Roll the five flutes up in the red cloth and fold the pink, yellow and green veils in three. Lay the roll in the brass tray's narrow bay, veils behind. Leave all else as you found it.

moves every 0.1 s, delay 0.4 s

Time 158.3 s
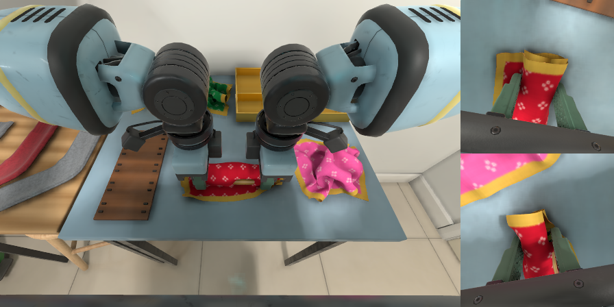C555 R517584299500600500499500400035e593518288 L485586298500600500501500600042e409519291 E500554

hold
hold
hold
hold
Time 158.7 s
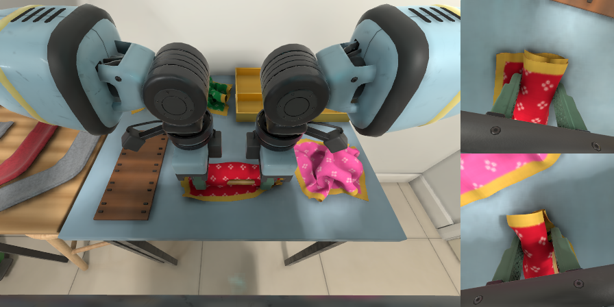C555 R517584299500600500499500400035e593518288 L485586298500600500501500600042e409519291 E500554

hold
hold
hold
hold
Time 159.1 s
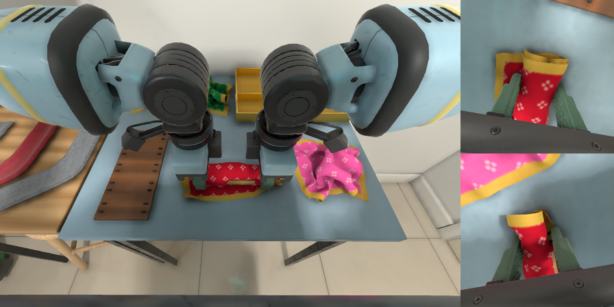C555 R517584299500600500499500400036e593518288 L485586298500600500501500600042e409519291 E500554

hold
hold
hold
hold
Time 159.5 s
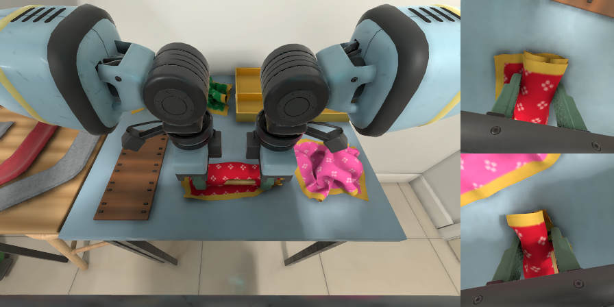C555 R517584299500600500499500400035e593518288 L485586298500600500501500600042e409519291 E500554

hold
R500501500500500500530 L500500500500500500524
hold
hold
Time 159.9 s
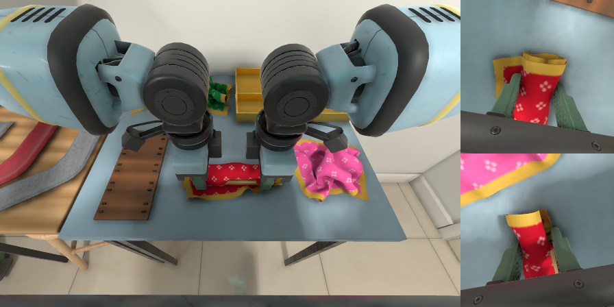C555 R517584299500600500499500400035e593518288 L485586298500600500501500600042e409519291 E500554

hold
hold
hold
hold
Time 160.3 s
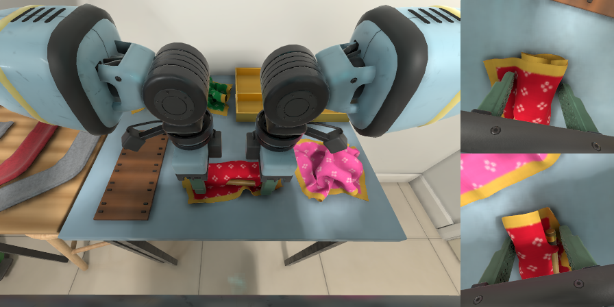C555 R517585299500600500499500400065e593518288 L485586298500600500501500600065e409519291 E500554

hold
hold
R500496500 L500497500
R500492500 L500493499
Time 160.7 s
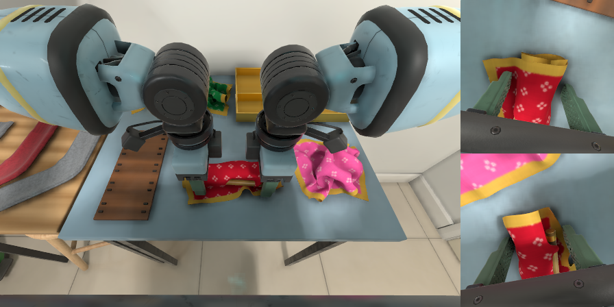C555 R517585299500600500499500400065e593518288 L485586298500600500501500600066e409519291 E500554

R501489500 L499490499
R501488500 L499488500
R500487500 L499487500
R501487501 L499487500
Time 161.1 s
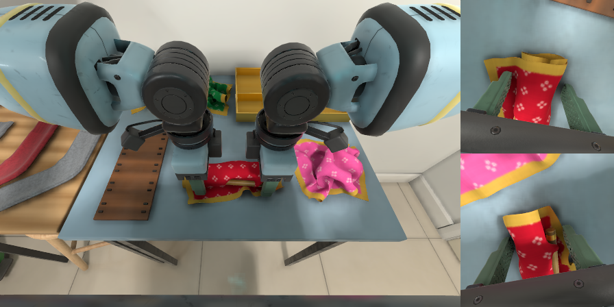C555 R517584299500600500499500400065e593518288 L485585298500600500501500600066e409519291 E500554

R503488500 L497488500
R506489500 L495489500
R511489500 L490489500e490493494
R515489500 L487489500e487493493
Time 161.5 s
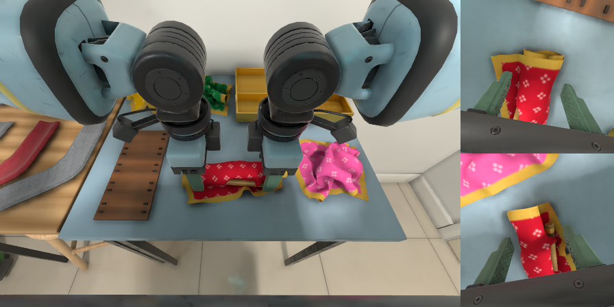C555 R517578299500600500499500400065e594515287 L484580298500600500501500600066e408516290 E500554

R515490500 L487490500e488494493
R512493500 L489493500
R507497500 L493497500
hold
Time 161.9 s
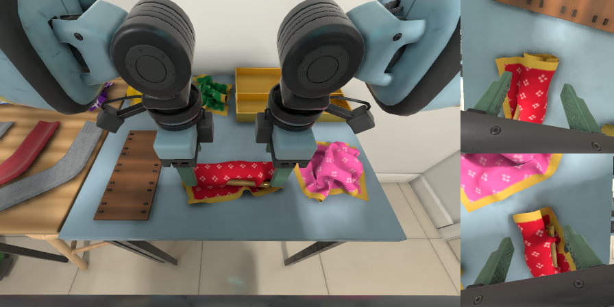C555 R521573299500600500499500400065e598513285 L480575298500600500501500600066e404513288 E500554

hold
hold
R499501496504500500491 L499502500500500500490
R497502492508501500481e502491497 L499503500500500500480
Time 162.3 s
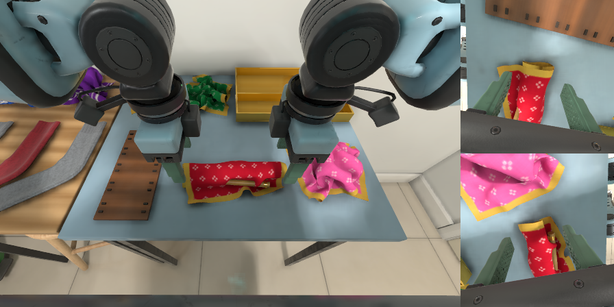C555 R525571299500600500499500400065e601512283 L477572298500600500501500600066e401512286 E500554

R496503489512502501500 L499505500
R495504488514502501486 L500506501500500500490
R495505488514502500500 L500507501
R495505488514502500500 L499507500
R495505490513501501500 L499507500
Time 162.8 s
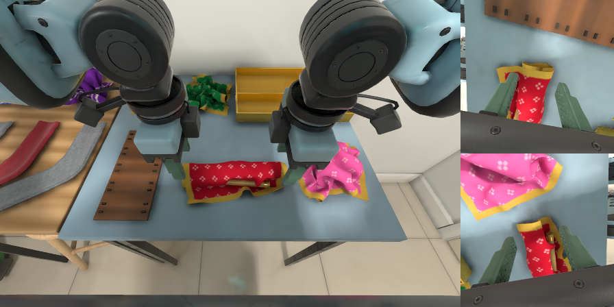C555 R524571297500600506498506400050e601511282 L477573298500600500501500600045e401512286 E500554

R495505492512501501485 L499507501500500500485
R496506495510501500500 L500508501
R497506498508500499500 L499508500
R497507500506500500500 L499508500
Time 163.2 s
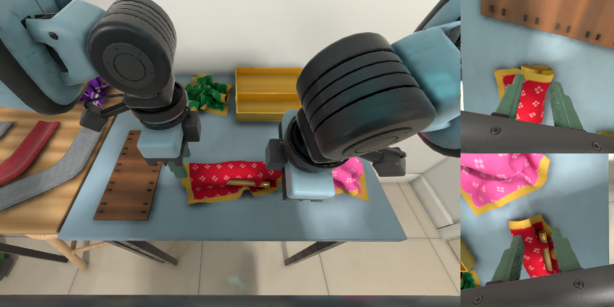C555 R522573291500596529495529405036e598507283 L477576298500600499501501600035e401514287 E500554

R497508502505500500500 L499508500
R497508504504500500500 L500508500
R497508504504500500500 L500508500
R497506504503500500500 L500507500
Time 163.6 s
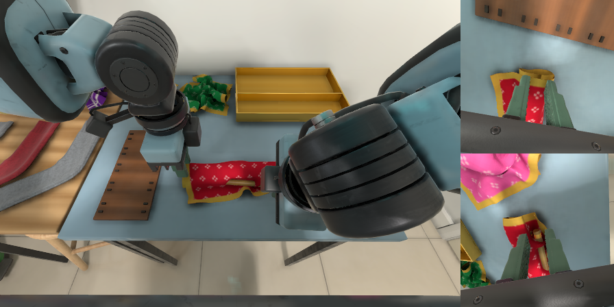C555 R520575290500591542494542409021e593506285 L477579298500600499501501600020e401516287 E500554

R498505504502500500500 L500505500
hold
L500501500
R500500500
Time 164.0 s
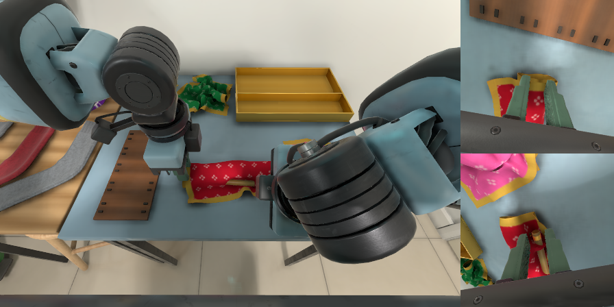C555 R519579291500588548494548412021e590508287 L476582298500600499501501600020e400518287 E500554

hold
hold
R500501501e499496499 L502500500
R500502501e499498500 L503500500e503497501
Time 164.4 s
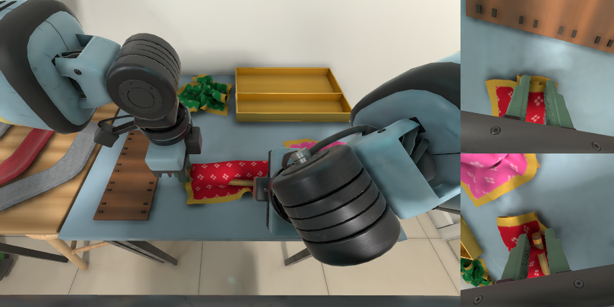C555 R518580292500587550494550413021e589509287 L476584298500600499501501600020e400519287 E500554

R500503502 L504500500e504495501
R500504502 L504500501e502498501
R500504502 L503501500
R500503502 L502501500
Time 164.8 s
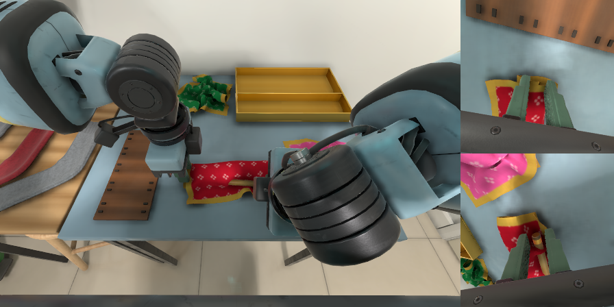C555 R518580292500587550494550413021e589509287 L477584298500600499501501600020e401519287 E500554

R500503501 L501502500
R500502501 L501503500
R500502501 L500504500
R500502501 L500505500
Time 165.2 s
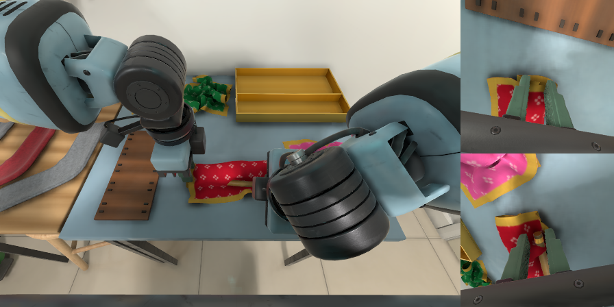C555 R518582293500587550494550413021e589510288 L478584299500600499501501600020e402518288 E500554

R500502501 L500505500
L500505500
R500503501
hold
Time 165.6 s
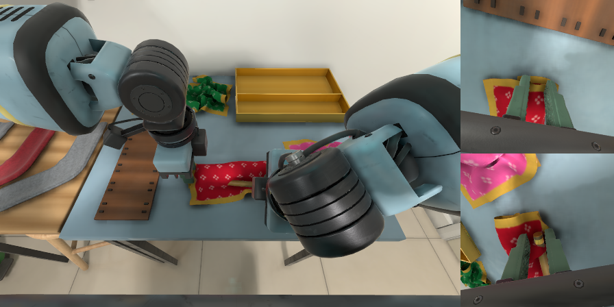C555 R518583294500587550494550413021e589511288 L478585299500600499501501600020e403519289 E500554

hold
hold
hold
hold
